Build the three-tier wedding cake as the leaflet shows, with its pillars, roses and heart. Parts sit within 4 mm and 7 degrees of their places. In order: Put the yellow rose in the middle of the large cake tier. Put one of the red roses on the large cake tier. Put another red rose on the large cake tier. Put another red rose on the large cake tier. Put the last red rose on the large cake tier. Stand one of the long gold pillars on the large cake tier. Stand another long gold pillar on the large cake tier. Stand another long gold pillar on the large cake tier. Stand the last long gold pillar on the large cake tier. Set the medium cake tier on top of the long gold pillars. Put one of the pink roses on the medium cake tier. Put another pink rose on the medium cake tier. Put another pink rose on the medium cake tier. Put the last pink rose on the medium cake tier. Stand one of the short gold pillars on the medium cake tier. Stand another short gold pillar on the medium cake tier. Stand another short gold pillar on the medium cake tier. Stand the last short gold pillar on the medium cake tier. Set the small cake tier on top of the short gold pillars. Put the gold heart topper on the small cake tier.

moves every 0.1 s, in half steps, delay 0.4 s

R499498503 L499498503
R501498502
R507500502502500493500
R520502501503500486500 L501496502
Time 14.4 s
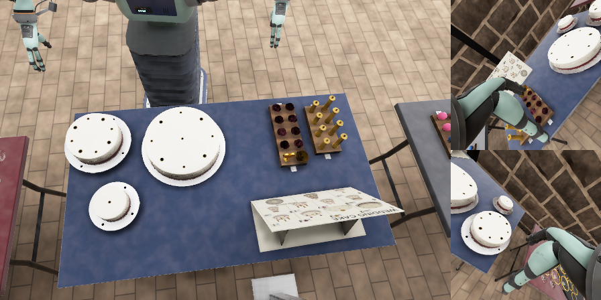C566 R354696422500600500498500400081t513490603i518589604m503590605e305663501 L550691452500600500502500600081t513510603i518411604m503411605e566684537

R531506503506502476500
R545508504511504466500
R557508504515504456500
R568504504519508448500
R574496504523512438500
R581486504531516428500
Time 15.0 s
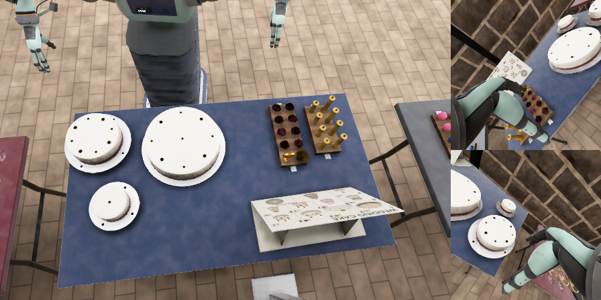C566 R360697423514599504497504400081t513490603i518589604m503590605e305664499 L550691452500600500502500600081t513510603i518411604m503411605e566684537

R582476501540520419500e497530469
R578462496548526411500e497536469
R567448485556532406500
R551436470567538400500
R529432453578542395500
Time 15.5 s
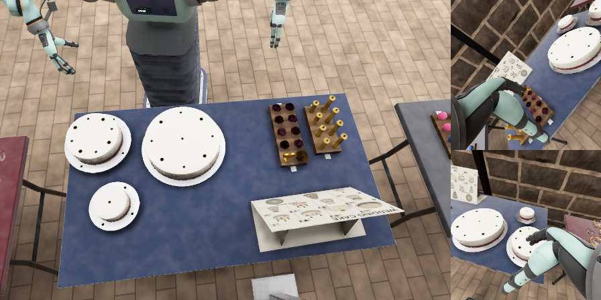C566 R382696424567572520496530405081t513490603i518589604m503590605e304669492 L550691452500600500502500600081t513510603i518411604m503411605e566684537

R503436435587544392500
R474452414597548388500
R445478395609552381500
R421514382619556375500
R401552381627556372500
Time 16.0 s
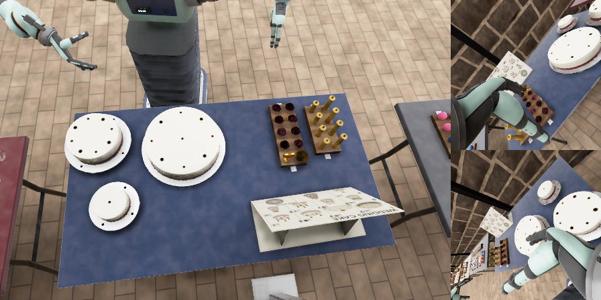C566 R397678414597477504520577440081t513490603i518589604m503590605e304681484 L550691452500600500502500600081t513510603i518411604m503411605e566684537

R391584394624556371500
R391608417621556373500e513566489
R400620446615554375500e514562491
R414616471606552380500e512552493
R429600493597548388500e514542492
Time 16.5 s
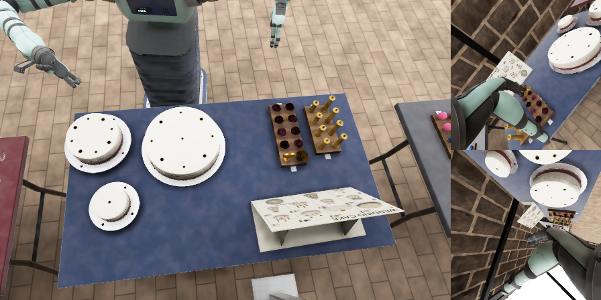C566 R375680381516451414589545491081t513490603i518589604m503590605e305698480 L550691452500600500502500600081t513510603i518411604m503411605e566684537

R449580511588544394500e512536493
R469566525582538400500e512532493
R488552535578530408500e512530493
R501536542572524415500e513526495
R505524547567516428500e511524496
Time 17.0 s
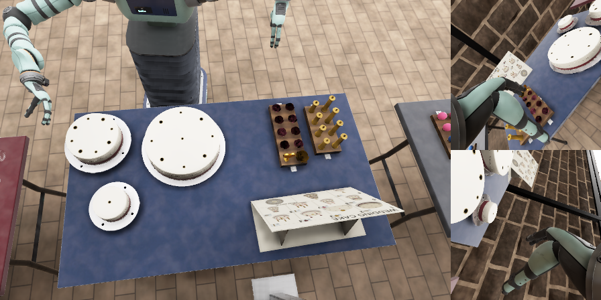C566 R350714371477561424577464447081t513490603i518589604m503590605e308711478 L550691452500600500502500600081t513510603i518411604m503411605e566684537

R502510551556504451500e510516492
R495504549542490480500e507508491
R487500544524478508500e505498490
R479498536511474524500e504492488
R475498529504474528500e502490489
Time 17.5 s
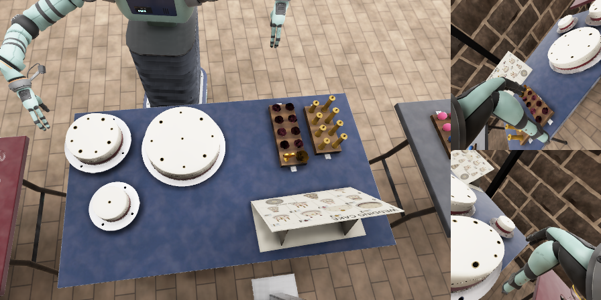C566 R350727383532593484531474409081t513490603i518589604m503590605e311718478 L550691452500600500502500600081t513510603i518411604m503411605e566684537

R475496524502476527500e500490489
R479496519502480521500e501492491
R485496512499486515500e502494493
R491496505500492511500e502496495
hold
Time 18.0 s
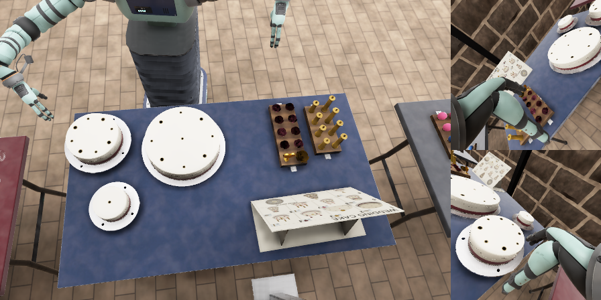C566 R345728394521598505550494413081t513490603i518589604m503590605e311717476 L550691452500600500502500600081t513510603i518411604m503411605e566684537

R499498503
hold
hold
hold
hold
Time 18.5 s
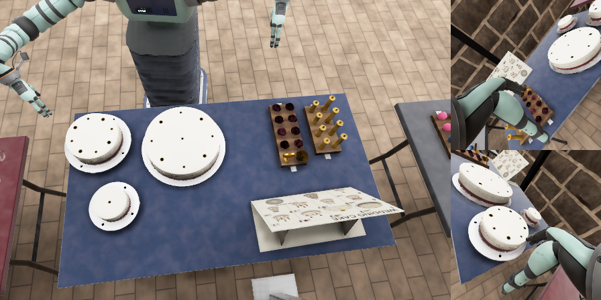C566 R341728396511599507558500418081t513490603i518589604m503590605e312716475 L550691452500600500502500600081t513510603i518411604m503411605e566684537

R499494503
R500494504
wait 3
L491512482491500504500
R501496502 L482530460483500506500
L480540443479498506500
L483546432474498506500
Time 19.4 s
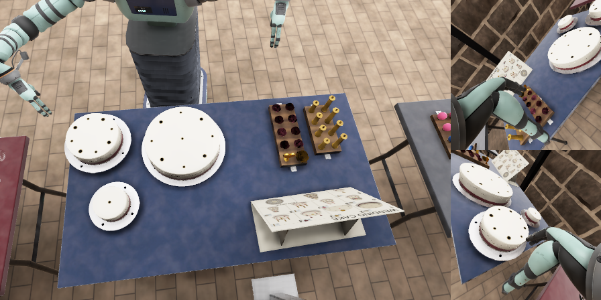C566 R341728396511599507558500418081t513490603i518589604m503590605e311716475 L550691452500600500502500600081t513510603i518411604m503411605e566684537

L481548428470498505500
L481546428470498505500
L481544428471498502500
L479544427470498501500
L472542427468498499500
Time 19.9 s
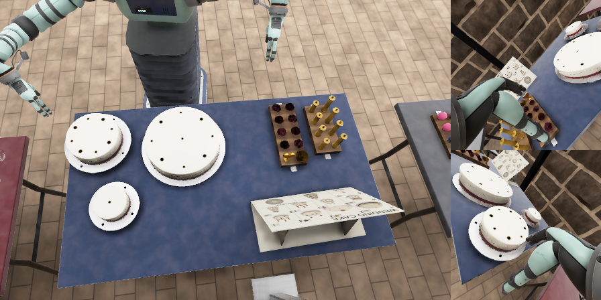C566 R342728396511599507558500418081t513490603i518589604m503590605e311716475 L546701437495598482500518598081t513510603i518411604m503410605e567693532

L469538430468498499500e502546450
L470528443472500500500e499550453
L474518459478500500500e497546463
L484506480e496530478
L493500498496500500500e498510490
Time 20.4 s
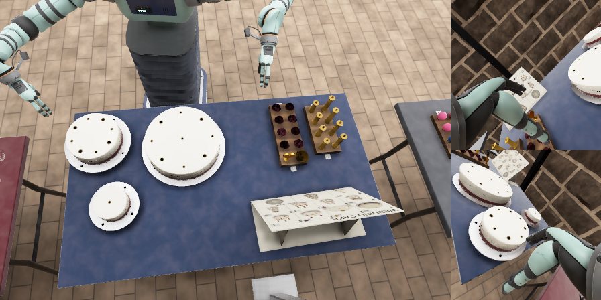C566 R342727396510599507558500418081t513490603i518589604m503590605e311716475 L540714415495590456498544590081t513510603i518411604m503410605e569702522

Le501498497
hold
B501500501
B505501509
B514503524
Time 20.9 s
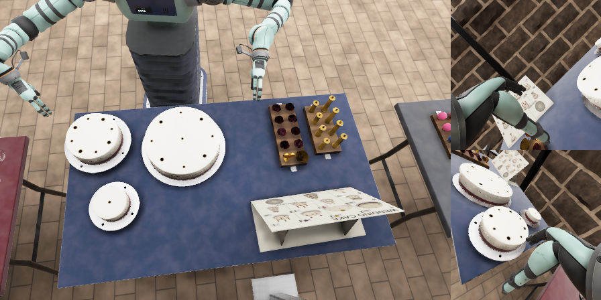C566 R342728396511599507558500418081t513490603i518589604m503590605e311716475 L535718407495583445498555584081t513510603i518411604m503410605e568708517

B523505539
B531507552
B537509561
B540510566
B539510567
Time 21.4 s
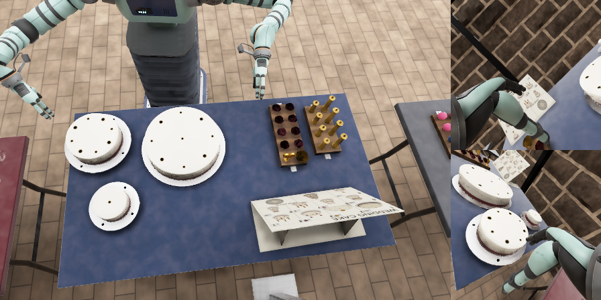C566 R349727389510599507562499421081t513490603i518589604m503590605e317716461 L541717409498583444494555583081t513510603i518411604m503410605e570708520

B536509562
B531508552
B523506540
B514503524
hold
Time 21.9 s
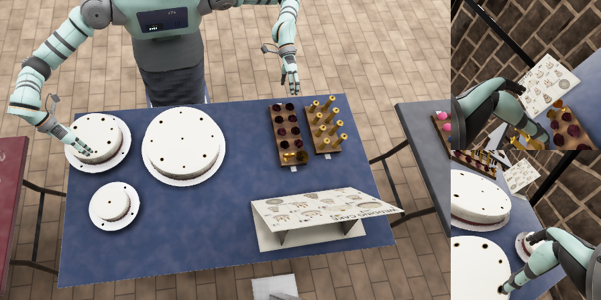C566 R392728350508599510579500438081t513490603i518589604m503590605e343716414 L574718417511583446474555580081t513510603i518411604m503410605e575708533

hold
hold
hold
hold
hold
